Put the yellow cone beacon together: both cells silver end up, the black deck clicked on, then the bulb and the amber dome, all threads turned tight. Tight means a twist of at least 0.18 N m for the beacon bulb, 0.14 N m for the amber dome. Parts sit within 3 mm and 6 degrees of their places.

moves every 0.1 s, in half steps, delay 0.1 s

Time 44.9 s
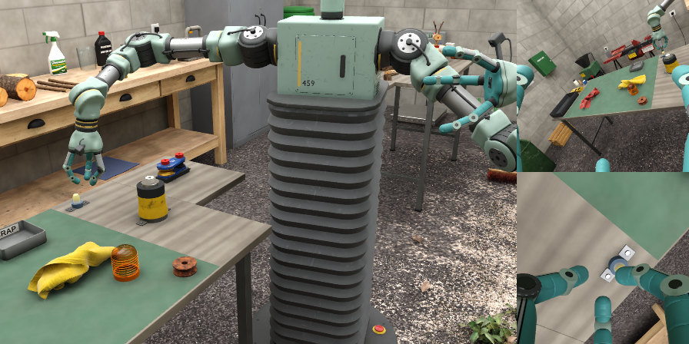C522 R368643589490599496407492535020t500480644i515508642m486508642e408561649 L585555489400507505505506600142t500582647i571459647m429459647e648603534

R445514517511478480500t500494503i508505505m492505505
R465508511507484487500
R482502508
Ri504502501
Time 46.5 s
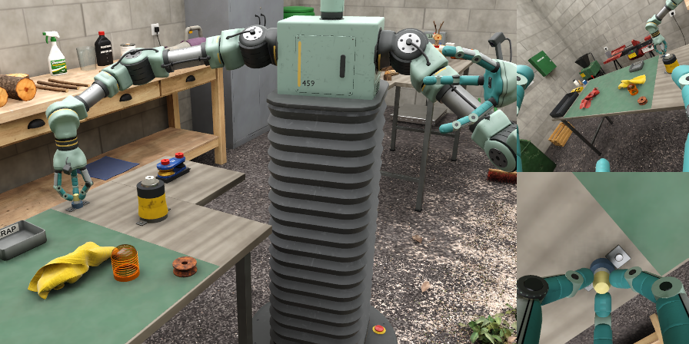C522 R361656591500600500403500525019t500481646i515508646m486508646e407569638 L585555489400507505505506600142t500582647i571459647m429459647e648603534

Rt500504500i496498500
Rt500505500
Rt500506500i496497500
R501496501t500501499i499499499m502499499
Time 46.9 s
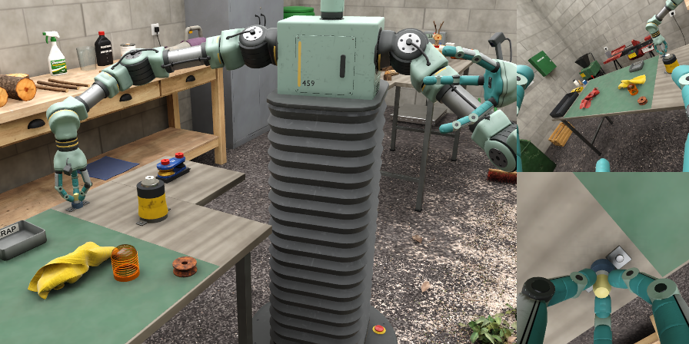C522 R361656591500600500403500525017t500485647i512508647m483510647e407570638 L585555489400507505505506600142t500582647i571459647m429459647e648603534

Rt500504497i494496496m508496497
Rt500507495i489493493m512493494
Rt500508496
R503482500i489494494
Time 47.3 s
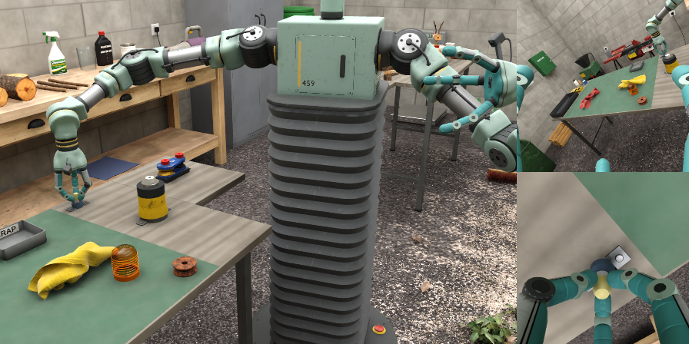C522 R361656591500600500403500525014t500485646i511506646m485509646e407570638 L585555489400507505505506600142t500582647i571459647m429459647e648603534

R504460501
R516430498500492500500
R535406492500482500500
R566402482500466500500
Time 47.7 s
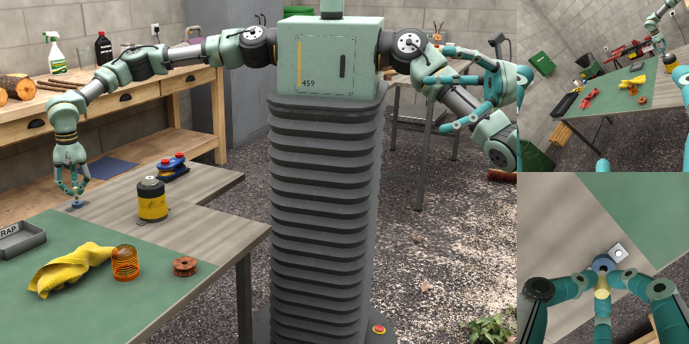C522 R363647590500600500402500521014t500485646i511506646m485509646e407565641 L585555489400507505505506600142t500582647i571459647m429459647e648603534

R595416475500450500500
R618436468500438500500t500509496i488493493m511494494
R628448464501432499500t500510495i486492492m513493493
R630454464501430499500t500511494i485491491m515492492
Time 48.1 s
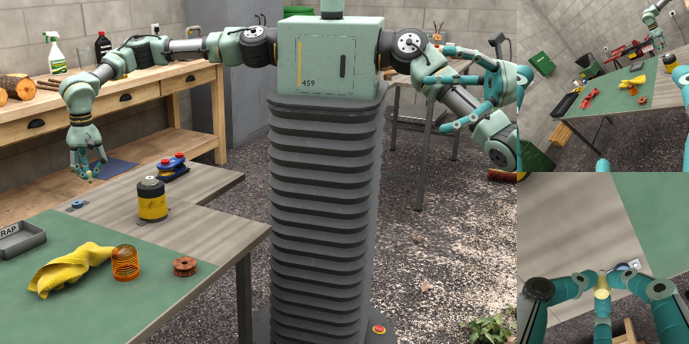C522 R377636586499600499400499493014t500486646i511506646m485509646e407560648 L585555489400507505505506600142t500582647i571459647m429459647e648603534

R630456464500428497500
R630458464499428499500t500511495i485492491
R629458465499428499500
R626460465500432500500
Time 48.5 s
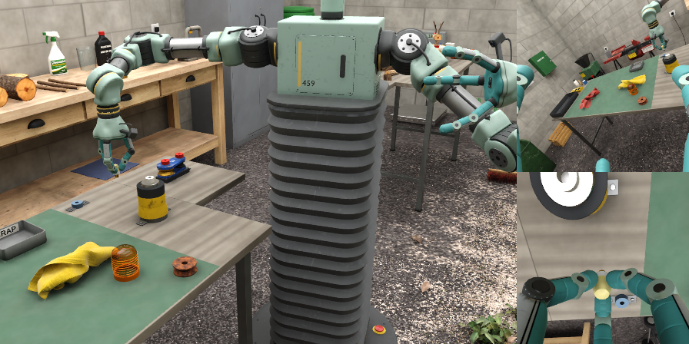C522 R399629579500600499412499453013t500486645i511506646m485509646e408558649 L585555489400507505505506600142t500582647i571459647m429459647e648603534

R616464467501436499500t500507497i490494495m509494496e492504459
R594478473501448499500t500508496i488493493m511493494
R567494481501464499500i489494494m510494495
R541504492500480497500i490494494
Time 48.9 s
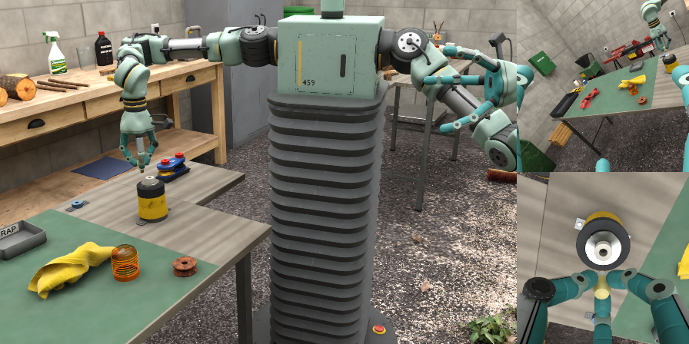C522 R418624573500600500434499425014t500486646i511506646m485508646e407559644 L585555489400507505505506600142t500582647i571459647m429459647e648602534

hold
Rt500507497
hold
R500498503500500500500
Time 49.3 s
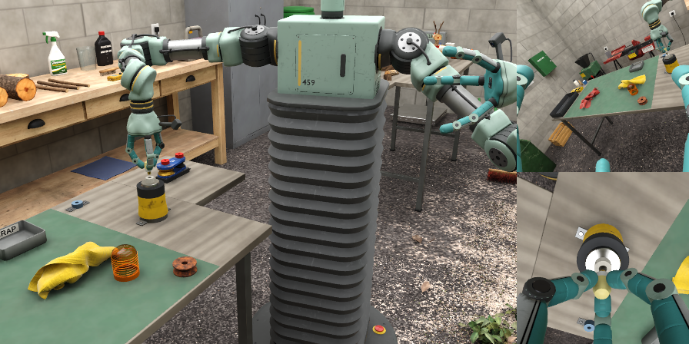C522 R421625573501600500439500421014t500485646i511506646m485508646e406560642 L585555489400507505505506600142t500582647i571459647m429459647e648602534

hold
R500502500500490500500
R501504499500478500500
R501510499499474501500
R503514500
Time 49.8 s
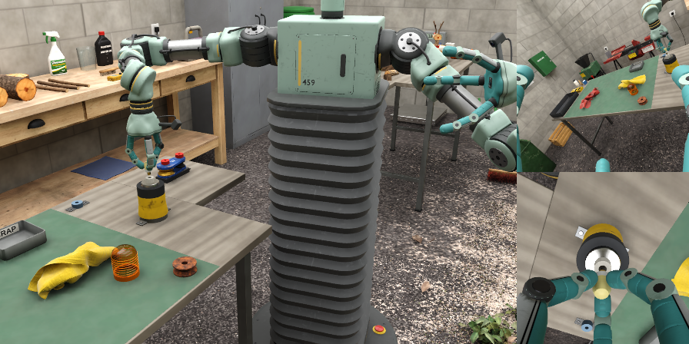C522 R421625572501600500443500418014t500485646i511506646m485508646e406560642 L585555489400507505505506600142t500582647i571459647m429459647e648602534

R501518501
R503516503500498500500
R500512503500522500500
R501506501500556500500
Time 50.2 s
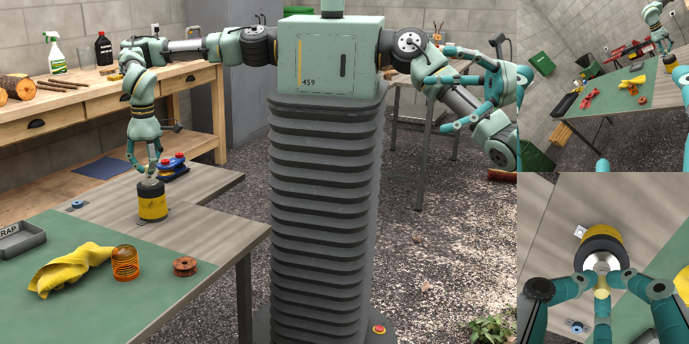C522 R421628572500600500449500414014t500485646i511506646m485508646e406561641 L585555489400507505505506600142t500582647i571459647m429459647e648602534

R499500501501596501500t501509496i488494494
R499500501500622500500t501510495i486494493m510493495
R497500503500638500500t501512494i485493491m512492494
R497500503500644500500t501512494i484493490m512492493
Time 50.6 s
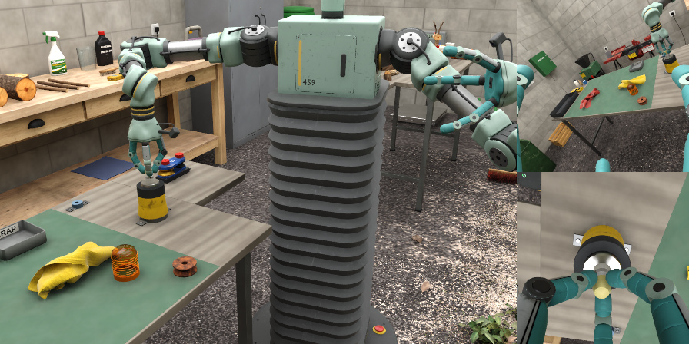C522 R422629572500600500417500444014t500485646i512505646m486509645e406561641 L586555489400507505505506600142t500582647i571459647m429459647e648602534

R497500503500646500500t501512494
R497500503500648500500t501512494i484493491
R499500504499646501500
R499500504500646500500
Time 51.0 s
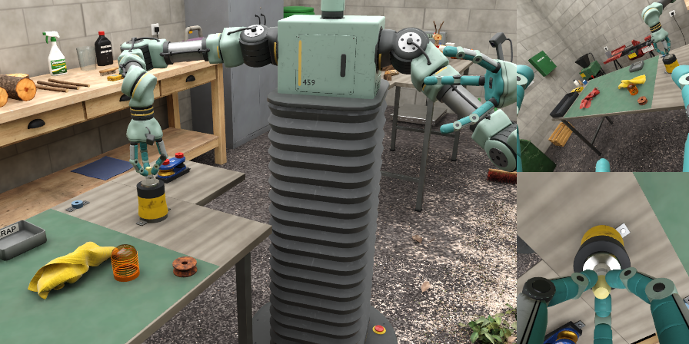C522 R421629572500600500403500524013t500485646i511505646m486508645e407562641 L586555489400507505505506600142t500582647i571459647m429459647e648602534

R500500506500646500500
R502500504500646500500e498500496
R502500504501646501500
R502500504500644500500
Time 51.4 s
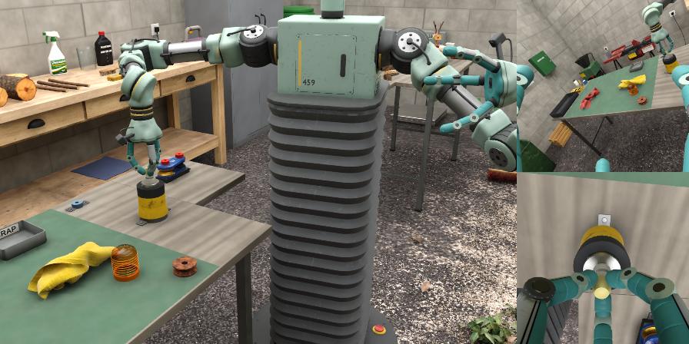C522 R421629572500600500455500589013t500485646i512505646m486508645e407563642 L585555489400507505505506600142t500582647i571459647m429459647e648602534

R502500504500644500500t501512494m512491494
R503500503500644500500
R503500503500646500500
R503500503500646500500
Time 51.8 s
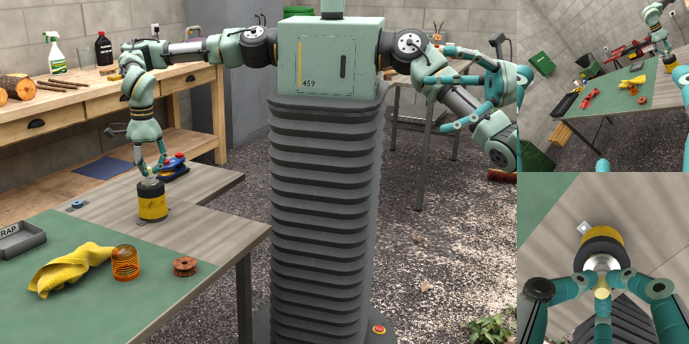C522 R421629573500600500537500593013t500485646i511505646m486509645e407563642 L585555489400507505505506600142t500582647i571459647m429459647e648603534

R504500501500646500500
R504500501501644501500
R504500501501644501500
R503500500500644500500t501512494m511491494
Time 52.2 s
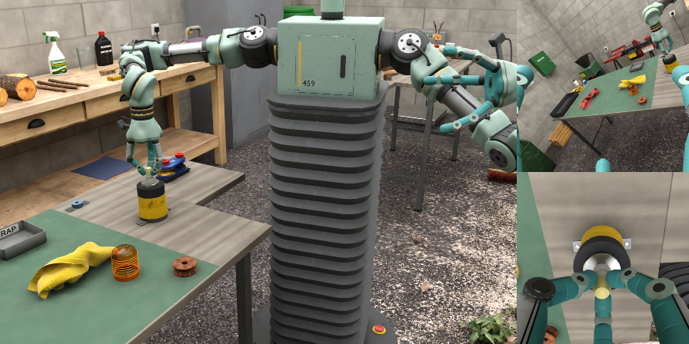C522 R421629573501600500595499533013t500485646i512505646m486508645e407564642 L585555489400507505505506600142t500582647i571459647m429459647e648603534

R503500500499646501500t501512494i484493490
R501500499499646501500t501512494
R501500499500646500500t501512494
R500500497500646500500t501512494m511490494
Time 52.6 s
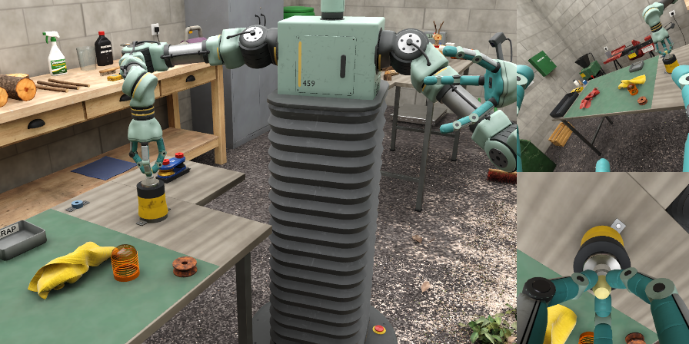C522 R422629573500600500581500441013t500485646i512505646m486508645e407566642 L585555489400507505505506600142t500582647i571459647m429459647e648603534

R500500497500638500500t501512494
R500500497500626500500t502512494e500506494
R499500499499594501500t502512494m511491494
R499500499500554500500t502512494
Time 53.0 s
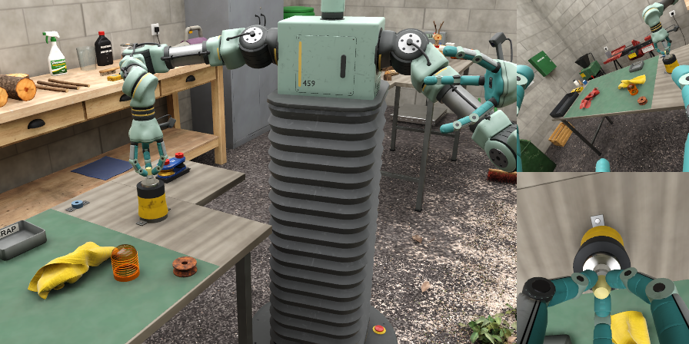C522 R422629573500600500523500403013t500485646i511505646m486508645e407567642 L586555489400507505505506600142t500582647i571459647m429459647e648603534

Rt502512494
R499500501500504500500t502512494
Rt502512494
Rt502512494
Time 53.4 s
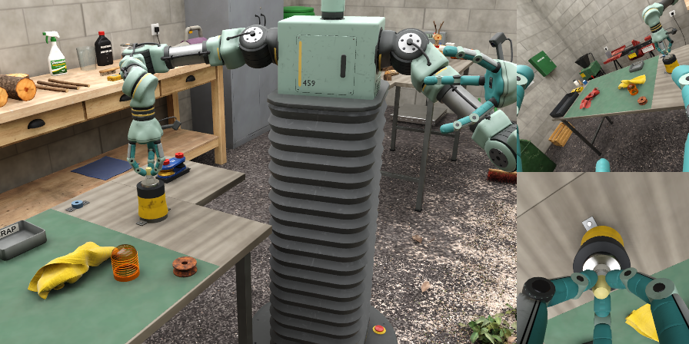C522 R422629573500600500499500400013t500485646i511505645m486508645e407567642 L586555489400507505505506600142t500582647i571459647m429459647e648603534

Rt502512494i484494491m510492494
R497500500500500500500t501506497i492497496m505496497
R496498502500504500500t500499500i501500500m500500501
R496498502500484500500t500498500i501501500m499501500
R497498503500446500500t500498500i502501500m498501500
R499498501499404499500
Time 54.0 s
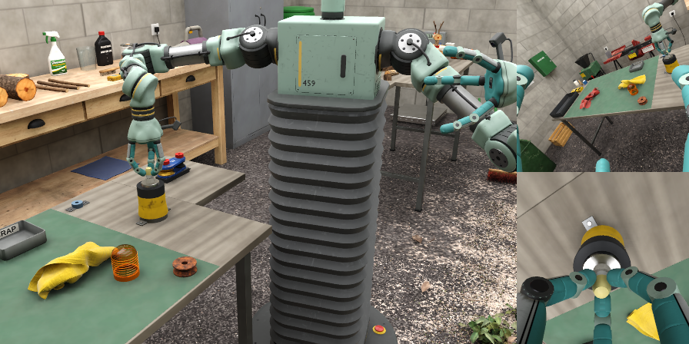C522 R422629573500600500500500400017t500483646i514506646m485508646e407567642 L586555489400507505505506600142t500582647i571459647m429459647e648603534

R499498501499376499500m499500500
R500498503499362499500i499500499m501499500
R502498504500356500500
R500498503500354500500
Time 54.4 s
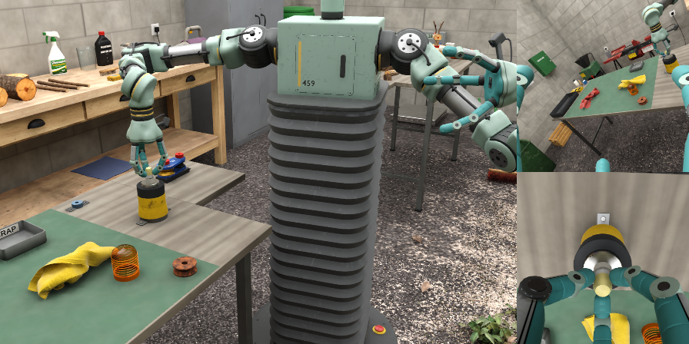C522 R421629572501600500559499419020t500482646i515508646m484509645e407566642 L585555489400507505505506600142t500582647i571459647m429459647e648603534

R501498501500354500500
R500498500500354500500i499498499
R501498501500352500500
R501498501500352500500i498498499
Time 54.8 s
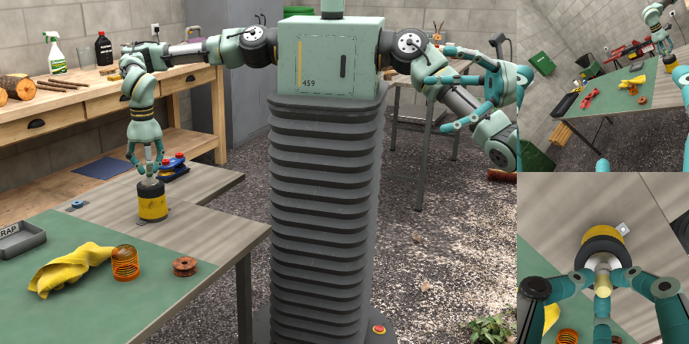C522 R421629573500600500600500491019t500482646i515508646m485508645e407565642 L585555489400507505505506600142t500582647i571459647m429459647e648603534

R501498501499352499500
R501498501499354499500
R500496503499354499500
R500498503500354500500i498498499
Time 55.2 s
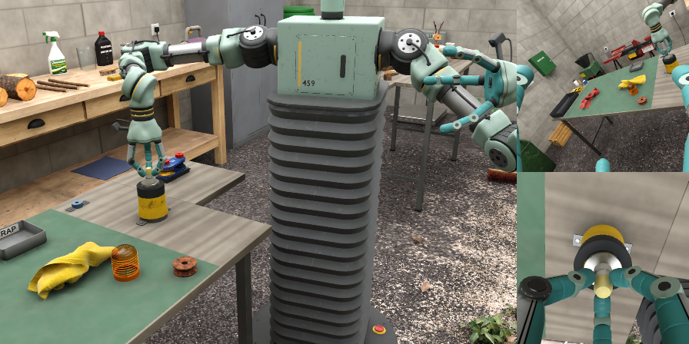C522 R421629573501600500571499570019t500482646i515508646m485508645e407564641 L585555489400507505505506600142t500582647i571459647m429459647e648603534

R501496501500354500500
R501498501500354500500
R501498501500352500500
R501498501500352500500
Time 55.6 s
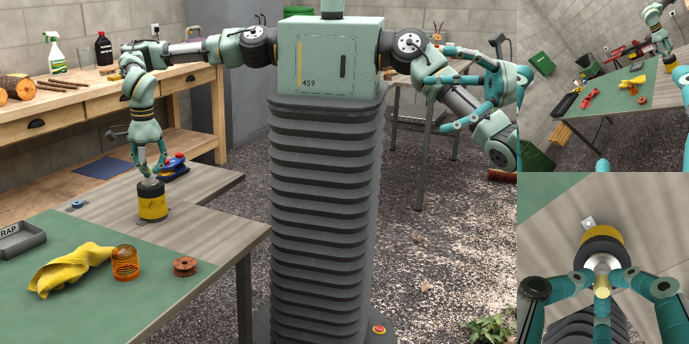C522 R421629573500600501494499600018t500482646i514507645m484508645e407564641 L585555489400507505505506600142t500582647i571459647m429459647e648603534

R501498501500352500500
R501498501499354499500
R501498501499354499500e498490496
R501496501500354500500
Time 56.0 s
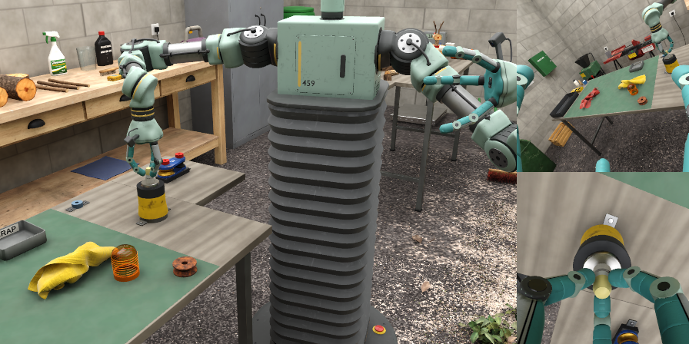C522 R421629573500600500420499560018t500482646i514507645m484508645e407563641 L585555489400507505505506600142t500582647i571459647m429459647e648603534

R501496501500354500500i499498500
R502498504500354500500
R502498504501354499500
R500498503500360500500
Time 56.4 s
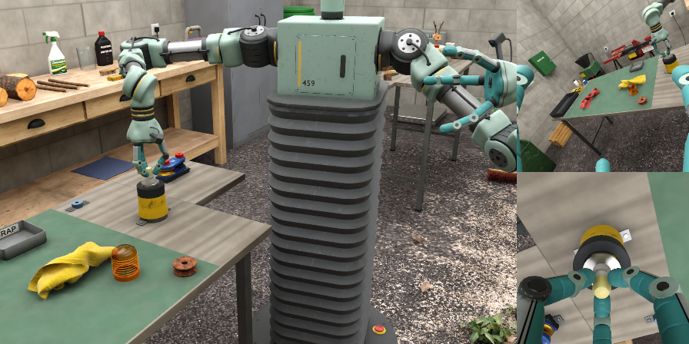C522 R421629572500600500402500478018t500482646i514506646m484508646e406561641 L585555489400507505505506600142t500582647i571459647m429459647e648603534

R501498501500372500500i499501500m499502501
R500498503500408500500t500504500i500502500m503499501
Rt500499501i501502501
R500496503500508500500m504498500
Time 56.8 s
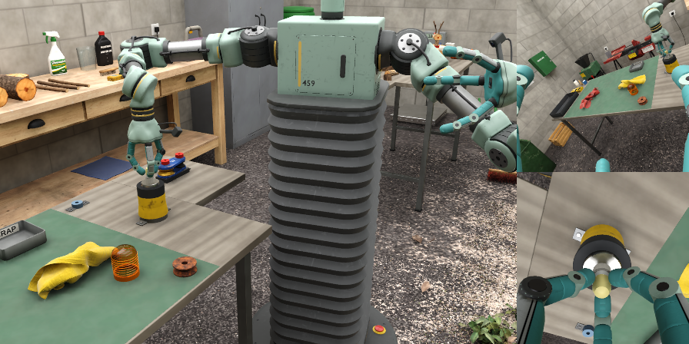C522 R421629572500600500444500417018t500483646i514508646m484509646e406561641 L585555489400507505505506600142t500582647i571459647m429459647e648603534

R501498501500556500500t500501500m501500500
R501498501500596500500t500506498i494496497m506497497
R501498501500622500500t500511495i488493493m511493493
R501498501500638500500t500512494i486492492m513491491
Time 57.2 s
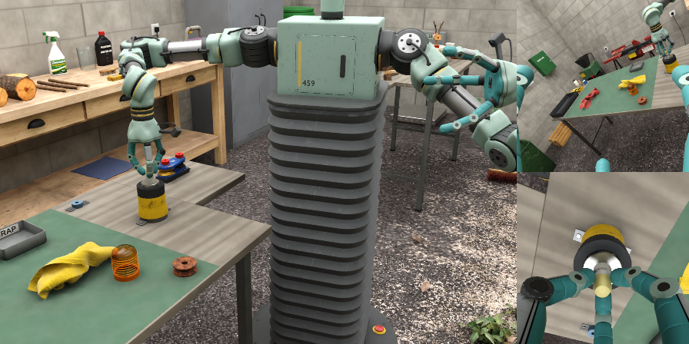C522 R421629573500600500429500430016t500483647i514508646m487508647e406561641 L585555489400507505505506600142t500582647i571459647m429459647e648603534

R501496501499644501500t500509496i490495495m510493494
R501496501499644501500t500510495i489494494m511492493
R501496501499644501500t500511495i487493493m512491493
R501496501500644500500t500512494i486492492m514490491
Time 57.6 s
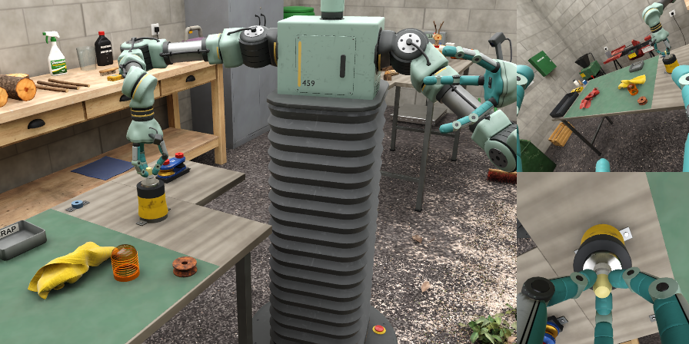C522 R421630573500600500400500504014t500484646i513507646m488508646e407562641 L585555489400507505505506600142t500582647i571459647m429459647e648603534

R501496501500646500500
R500496500500646500500
R500496500500644500500i486493492e498498496
R500496500499644501500
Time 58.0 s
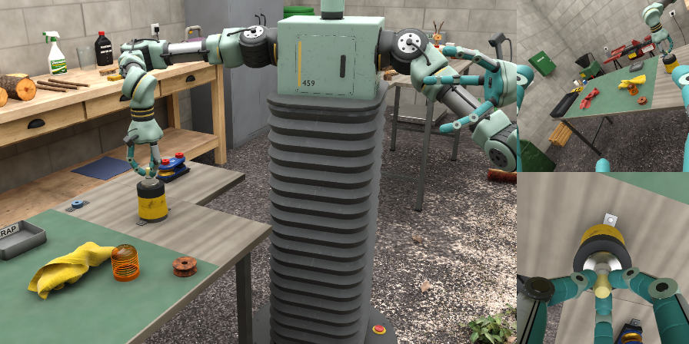C522 R421630573500600500437500578014t500485646i513507645m488508646e407563642 L585555489400507505505506600142t500582647i571459647m429459647e648603534

R500496500500644503500
R500496500500646503500
R500496500500646500500
R500496500500644500500
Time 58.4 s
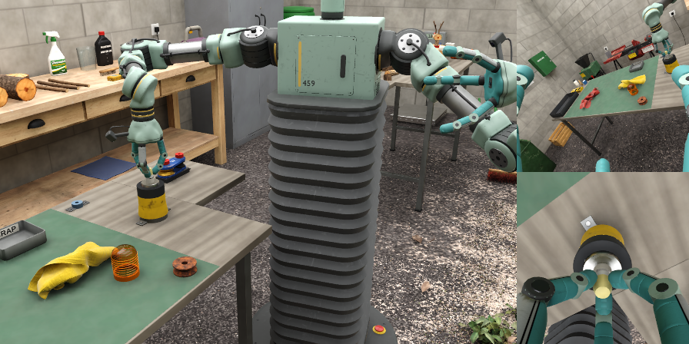C522 R421630573500600500516500599014t500485646i512508645m488508646e407563641 L585555489400507505505506600142t500582647i571459647m429459647e648603534

R500496500500644500500i486492492m514489491
R500496500499644501500
R499496501499646501500
R499496501499644501500
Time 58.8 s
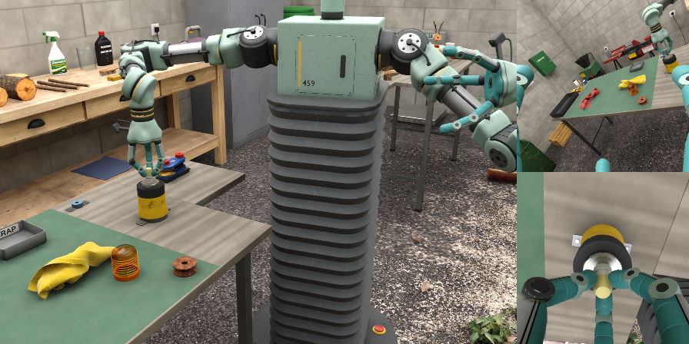C522 R421630573501600500585499553014t500485646i513508646m488508646e407564641 L585555489400507505505506600142t500582647i571459647m429459647e648603534

R499496501500644500500
R499496501500644500500
R500496503500646500500
R500496503501646501500
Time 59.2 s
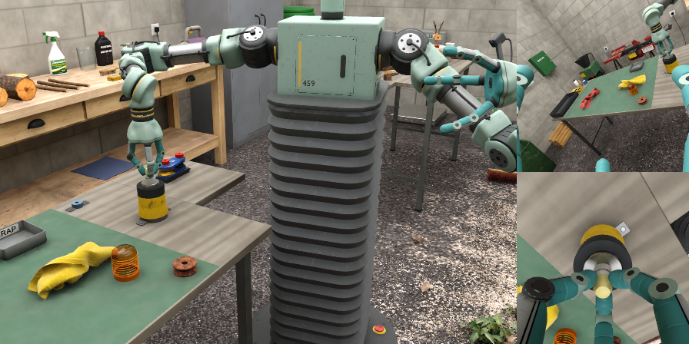C522 R421630572501600500596499472014t500485646i513508646m488508646e407565642 L585555489400507505505506600142t500582647i571459647m429459647e648603534

R500496503501646501500m513488491
R500496503500638500500
R500496503499626501500
R500496503499592501500
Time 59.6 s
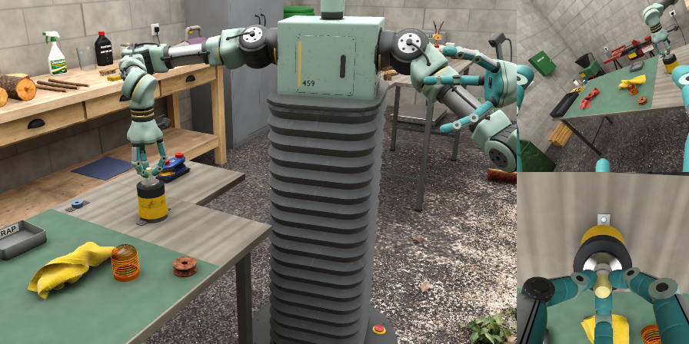C522 R421630572500600500542500409014t500485646i513508646m488508646e407566642 L585555489400507505505506600142t500582647i571459647m429459647e648603534

R500496503500554500500
Rt500510495i488494493m511490493
Rt500508496i490495495m508491494
hold
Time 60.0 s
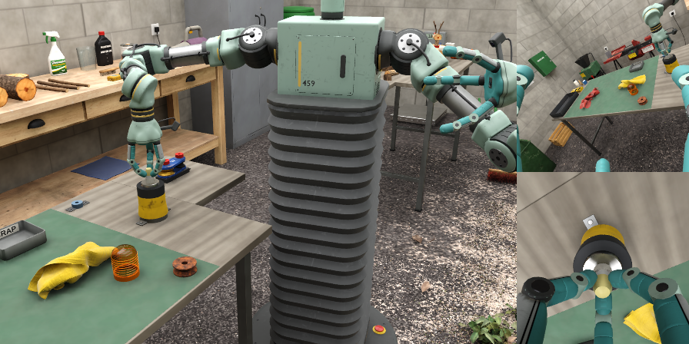C522 R421630573500600500502500400014t500485646i513508646m488508646e407567642 L585555489400507505505506600142t500582647i571459647m429459647e648603534

Ri491496495m508492495
R500496503500502500500t500504498i496498498m504496498
R500498503500504500500t500500499i501500500m500501500
R501498501500484500500t500499500i501501500m499501500
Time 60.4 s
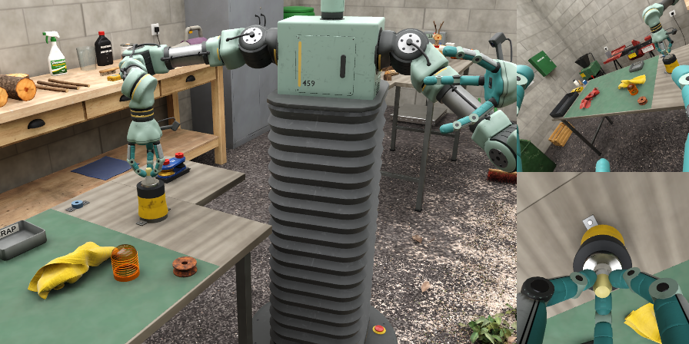C522 R421630573500600500501500400015t500484646i513508646m488508646e407567642 L585555489400507505505506600142t500582647i571459647m429459647e648603534

R501500501500450500500t500498500i502501500m498501500
R501500501500410500500
R501500501500384500500
R500500503500370500500m498501500
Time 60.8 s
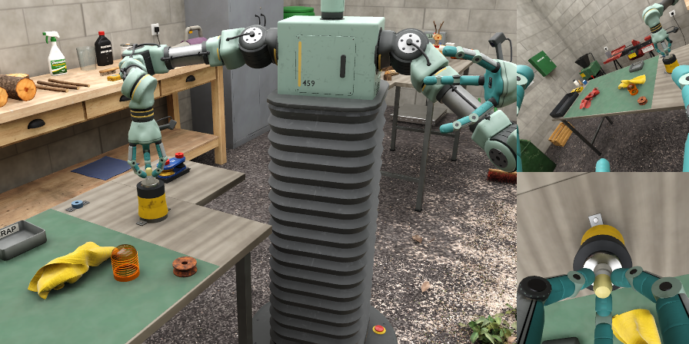C522 R421630572500600500532500405019t500482646i515509646m486509646e407567642 L585555489400507505505506600142t500582647i571459647m429459647e648603534

R502498504500364500500t500499500e498488493
R502498504500362500500i501501500m498500500
R501498501500360500500m498500500
R501498501500360500500
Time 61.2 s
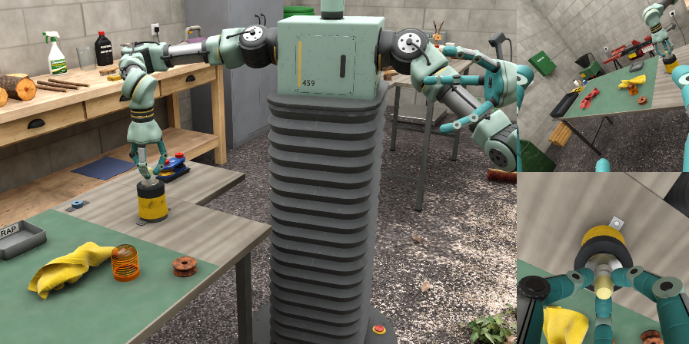C522 R421630573500600500590500456022t500481646i516510646m484510646e407565642 L585555489400507505505506600142t500582647i571459647m429459647e648603534

R501498501500362500500
R501498501499370499500
R501498501500380500500
R501498501500412500500t500504501i497498501m503498501
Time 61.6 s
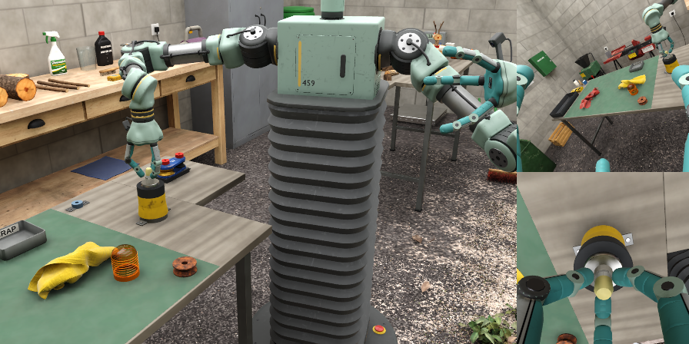C522 R421630573500600500594500533023t500481646i517510646m483510646e407564641 L585555489400507505505506600142t500582647i571459647m429459647e648603534

R501496501500454500500
R502498504500496500500t500505500i496497500m504498500
R500498503500526500500t500506500i495497500m505497500
R500498503500556500500t500501499i498499499m502499499
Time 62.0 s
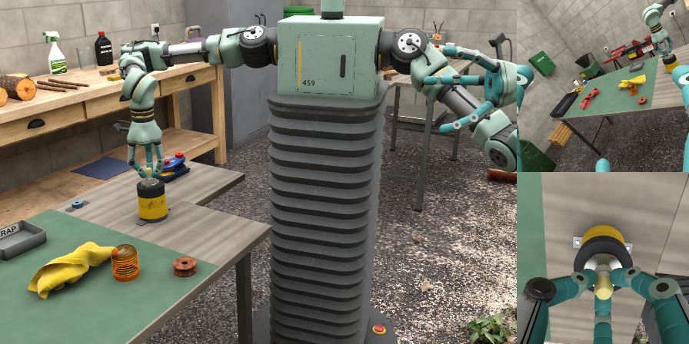C522 R421630573500600500584500555016t500485647i514508648m486508647e407564641 L585555489400507505505506600142t500582647i571459647m429459647e648603534

R501498501500586500500t500511494i486492492m514492492
R501498501500608500500t500520487i474485481m525485481
R501498501499618501500t500526483i468482474m531481474
R501496501499616501500t500525484m530481475
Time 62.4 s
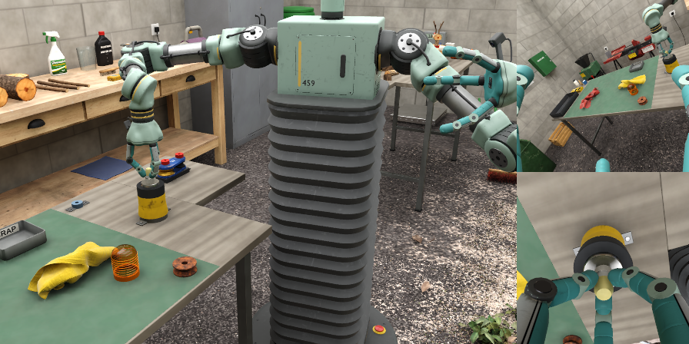C522 R421631573500600500600500502012t500487646i513507646m488508646e407565642 L585555489400507505505506600142t500582647i571459647m429459647e648603534

R501496501499610501500i468484475m529481476
R501496501500590500500t500524485
R501496501500566500500
R501496501500544500500
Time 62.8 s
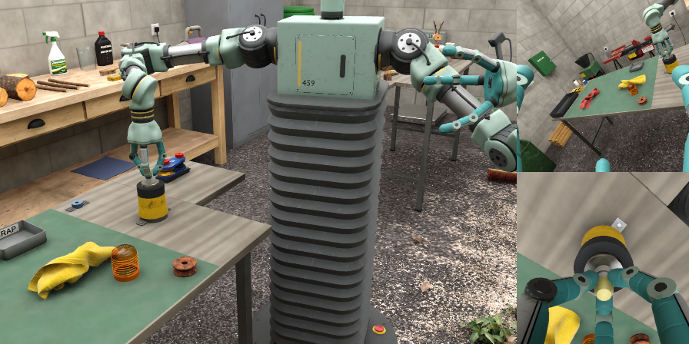C522 R421631573500600500588500452012t500487646i514506646m489509646e407566642 L585555489400507505505506600142t500582647i571459647m429459647e648603534

R501494501500532500500
R503494503500528500500i466486475m527479477
R503494503500526500500
R503494503499524501500i466488475m525478477
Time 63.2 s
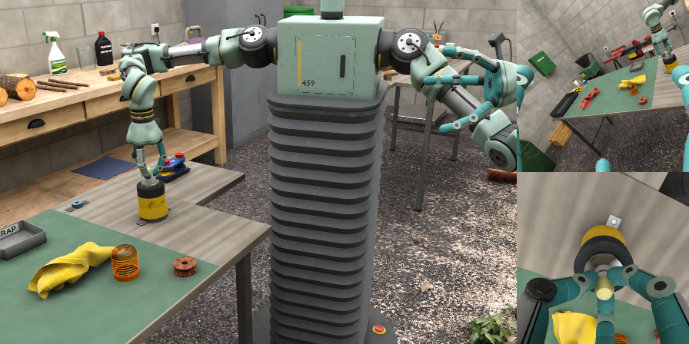C522 R421631573500600500576500436012t500487646i515505646m490509646e407566642 L585555489400507505505506600142t500582647i571459647m429459647e648603534

R503496503500518500500
R503496503500512500500
R503496503500510500500i465489475m525477477
R503494503500510500500
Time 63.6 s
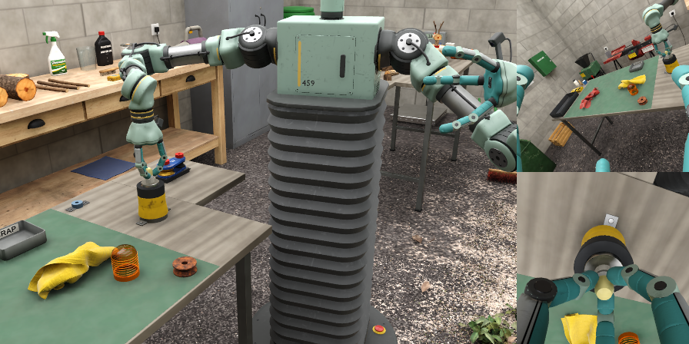C522 R421631573500600500570500428012t500487646i515505646m490509646e407566642 L585555489400507505505506600142t500582647i571459647m429459647e648603534

R503494503500510500500
R503496503500510500500t501524485i464490475m524476477
R503496503499510501500
R503496503500500500500
